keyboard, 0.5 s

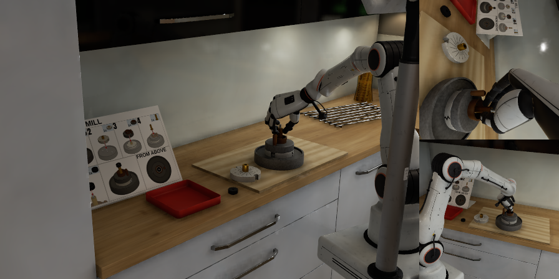R 285 634 1995, 0 81 58, -100 0 0, 12, tips 21 50 176, 30 84 178, 6 82 179, -18 77 172, -39 80 155. Base. Camera 783, 0 32 95, 100 0 0

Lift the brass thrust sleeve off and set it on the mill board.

> a2 r65 w1 x12 thumb 0 4 0 index 0 -2 0 ring 0 -1 0 little 0 -2 0
